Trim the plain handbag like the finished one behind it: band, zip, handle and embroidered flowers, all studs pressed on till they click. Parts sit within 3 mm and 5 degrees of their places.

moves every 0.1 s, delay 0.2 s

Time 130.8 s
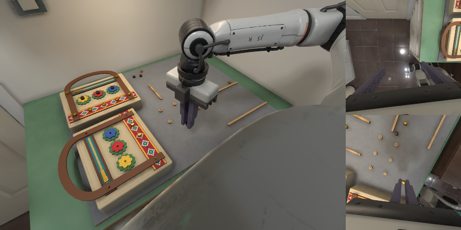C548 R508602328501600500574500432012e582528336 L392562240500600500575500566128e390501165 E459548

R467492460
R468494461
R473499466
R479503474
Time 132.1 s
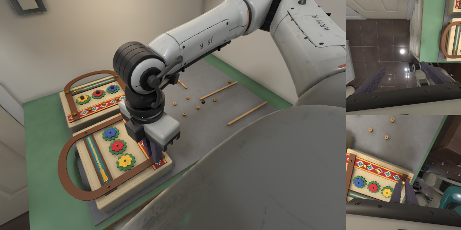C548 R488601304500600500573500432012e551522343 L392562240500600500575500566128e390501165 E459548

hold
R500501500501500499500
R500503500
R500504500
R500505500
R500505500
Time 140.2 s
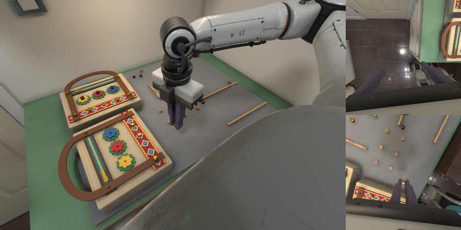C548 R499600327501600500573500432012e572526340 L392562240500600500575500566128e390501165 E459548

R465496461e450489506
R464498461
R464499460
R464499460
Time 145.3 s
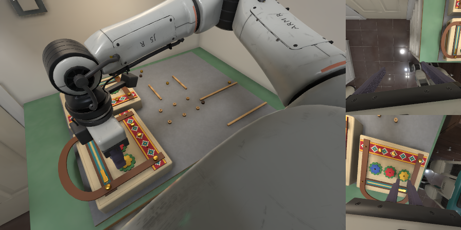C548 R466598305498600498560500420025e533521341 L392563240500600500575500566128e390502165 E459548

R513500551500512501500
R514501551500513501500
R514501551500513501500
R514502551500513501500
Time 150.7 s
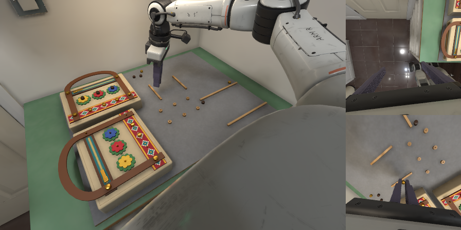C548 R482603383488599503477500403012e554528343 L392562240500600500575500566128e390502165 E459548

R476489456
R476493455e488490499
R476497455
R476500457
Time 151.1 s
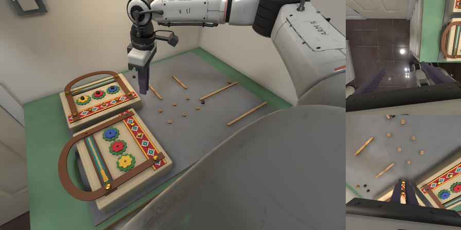C548 R471598364488599503477500403012e551524343 L392562240500600500575500566128e390502165 E459548

R480504464
R486507473
R492508485
R497507495
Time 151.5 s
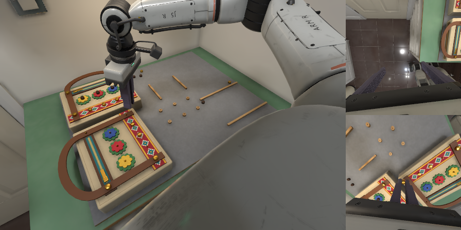C548 R462598347489599503477500403012e544522343 L392562240500600500575500566128e390501165 E459548

R500505500
hold
hold
R500500500
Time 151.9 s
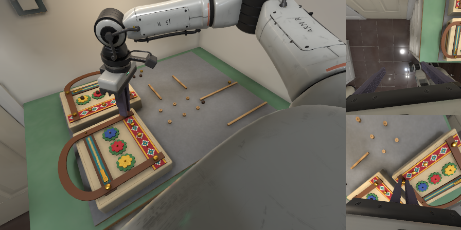C548 R460601344488599502477500403012e543523343 L392562240500600500575500566128e390501165 E459548

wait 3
R500501500
R499502500
R499503501
R500504501
R500505500
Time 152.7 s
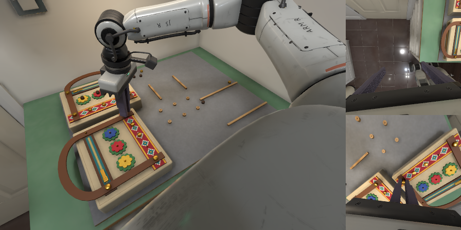C548 R460602345488599502477500403012e543524343 L392562240500600500575500566128e390501165 E459548

R500505499
hold
R500504500499500499500
hold
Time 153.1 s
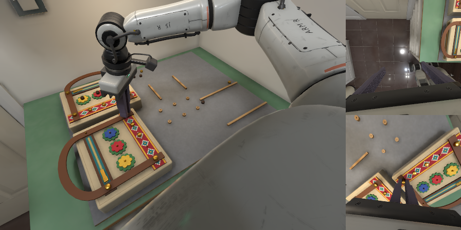C548 R460603345488599502477500403012e542524343 L392562240500600500575500566128e390501165 E459548

hold
R500504500
R500508500
R500511500
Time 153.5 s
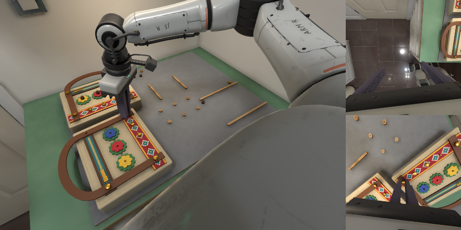C548 R460603345489599502477499403012e542525343 L392562240500600500575500566128e390501165 E459548

R500514500
R500515500
hold
hold
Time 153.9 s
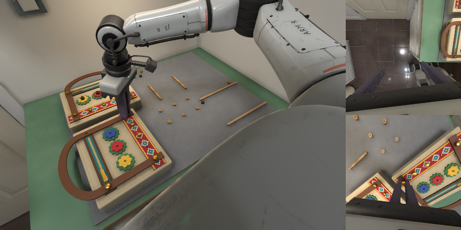C548 R460604345488599503477500403012e542525344 L392562240500600500575500566128e390502166 E459548

hold
R501507500
R501501500499500499510
R500500500
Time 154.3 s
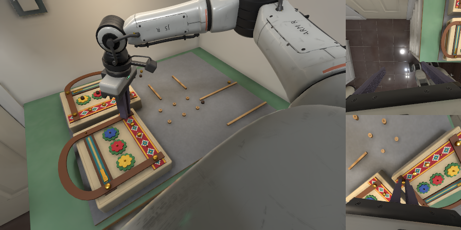C548 R460604345488599502477500403012e542525344 L392562240500600500575500566128e390502166 E459548

R500500500
hold
R500499500
R500497500
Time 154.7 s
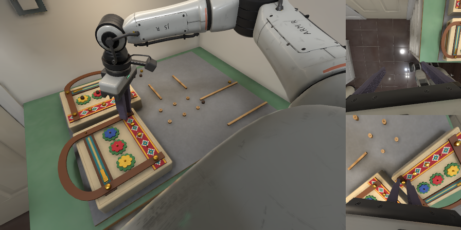C548 R460603345489599502477499403022e542525343 L392562240500600500575500566128e390501165 E459548

R500494500
R501493500501500500500
R501494499
R501496499
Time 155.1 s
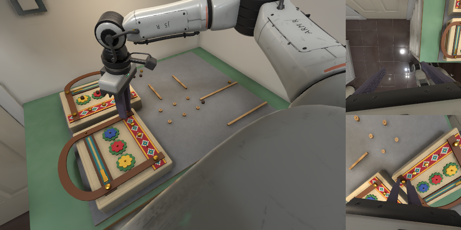C548 R460601344489599502477500403022e542524343 L392562240500600500575500566128e390501165 E459548

hold
hold
R500501501500500500478
hold
R500500500
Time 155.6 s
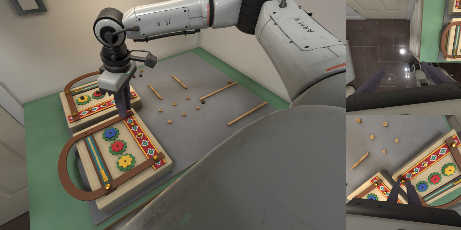C548 R461600344489599502477500403022e543524343 L392562240500600500575500566128e390501165 E459548

hold
R500501500
R500507500
R500513500
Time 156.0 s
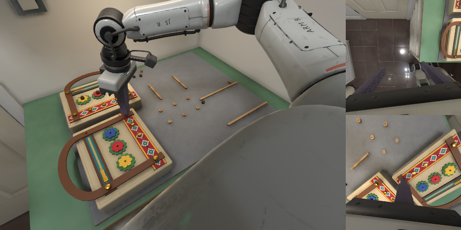C548 R461600344489599502477500403000e543524343 L392562240500600500575500566128e390501165 E459548

R500516500
R500520500
R501521500
hold
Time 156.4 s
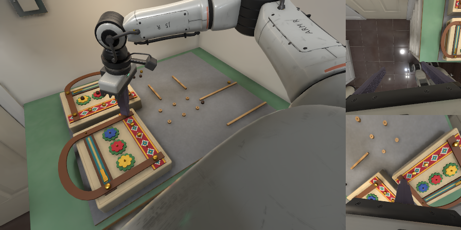C548 R460602345488599503477501403000e542525344 L392562240500600500575500566128e390502166 E459548

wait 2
R500509500
R500498500e498494499
R500490500
R504483501500501500526
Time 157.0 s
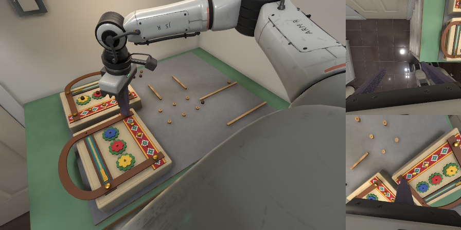C548 R461602345489599503477500403000e542523343 L392562240500600500575500566128e390502165 E459548

R521488508500506500500
R537499516499511499500
R546506519498514498500
R548508519498515498500
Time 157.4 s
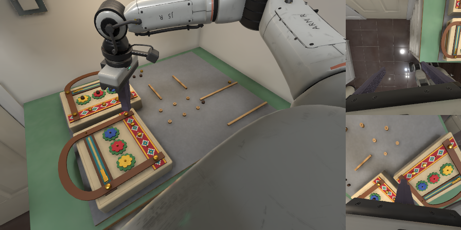C548 R467597347490599503471500404000e551522343 L392562240500600500575500566128e391501165 E459548

R548509519499515498500
R548510520499515498500
R548510520499515497500e536504491
R548510519499515497500
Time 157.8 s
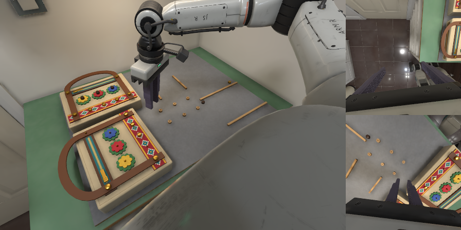C548 R488601355493600503451499413026e568526341 L392562240500600500575500566128e390501165 E459548

R547509519499515498500
R548510520498516498500
R548510520498516497500
R547510519499515497500
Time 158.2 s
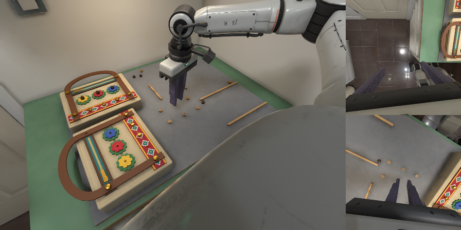C548 R509605364496600502432499427026e583529335 L392562240500600500575500566128e390502165 E459548

R542509517499513498500
R535510514499511498500
R521511509500507499500
R509511504
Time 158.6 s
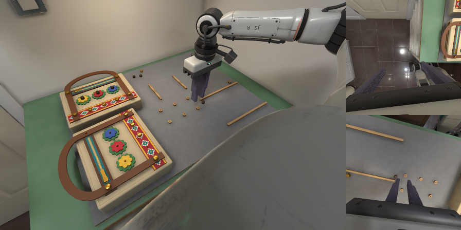C548 R528609371499600500418499443026e592532330 L392562240500600500575500566128e390502165 E459548

R502507501
R500503500
hold
hold
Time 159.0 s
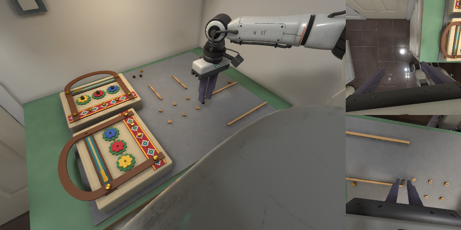C548 R532613373500600500415500447026e593533330 L392562240500600500575500566128e390501165 E459548

hold
R499504500
R499508500
R500511500
R501511500
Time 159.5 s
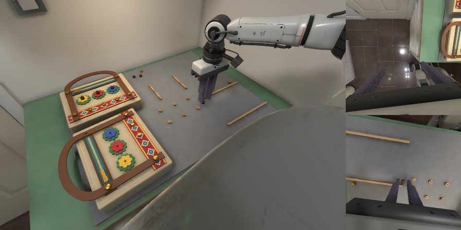C548 R532614373500600500415500447026e592533330 L392562240500600500575500566128e390501165 E459548

R500508500
R500505500
hold
R500501500
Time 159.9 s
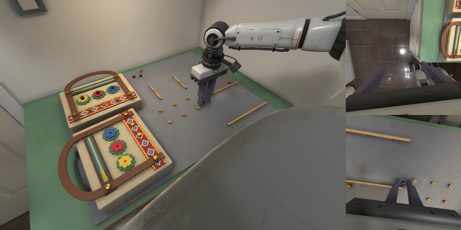C548 R532618373500600500415500447026e592533330 L392562240500600500575500566128e390501165 E459548

R500500500500500500474
hold
hold
hold
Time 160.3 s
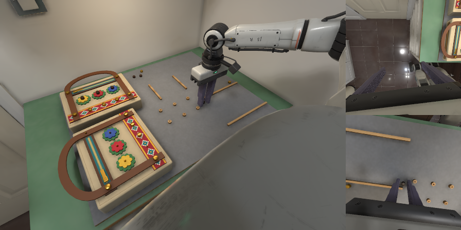C548 R532618373500600500415500447024e592534330 L392562240500600500575500566128e390501165 E459548

hold
hold
R499492499
R497484497
R487482485
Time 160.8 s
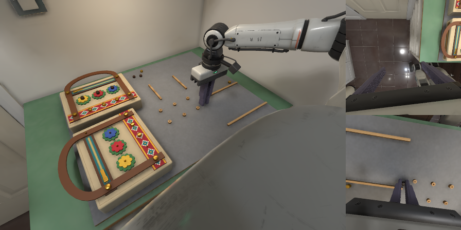C548 R532618373500600500415500447012e592533330 L392562240500600500575500566128e390501165 E459548

R475483472e493492503
R468486464
R467488462
R467489461
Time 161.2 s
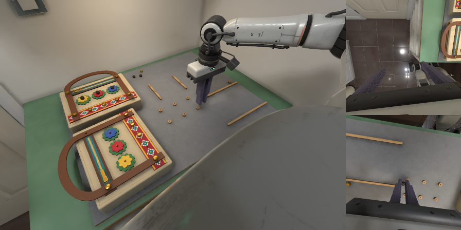C548 R524610364500600501415500447012e590531331 L392562240500600500575500566128e390501165 E459548

R466489462
R466489462
R467489462
R467489462e469486511
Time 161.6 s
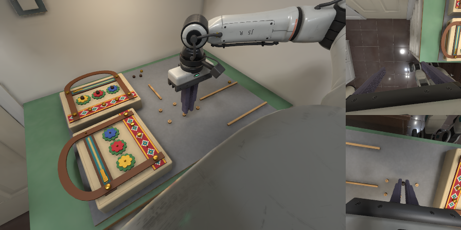C548 R509605348500600501415500447012e582528336 L392562240500600500575500566128e390501165 E459548

R466489462
R466489462
R467490462
R466493461
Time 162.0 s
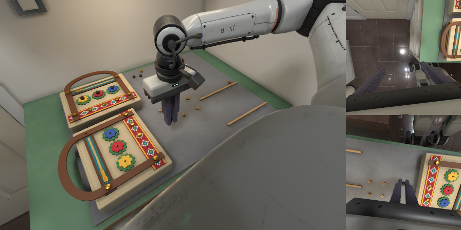C548 R495600331500600501415500447012e566522341 L392562240500600500575500566128e390501165 E459548

R466496461
R466498461e449490498
R466500463
R472503468
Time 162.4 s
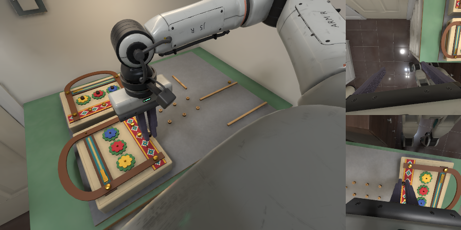C548 R480598314500600500415500447012e545518342 L392562240500600500575500566128e390501165 E459548

R478506475
R488507487
R496507496
hold
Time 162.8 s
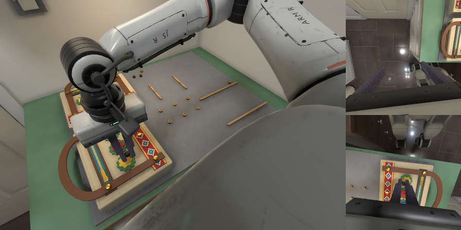C548 R468600301500600500415500447012e531518340 L392562240500600500575500566128e390501165 E459548

R500502500500500500500
R500501500
hold
hold
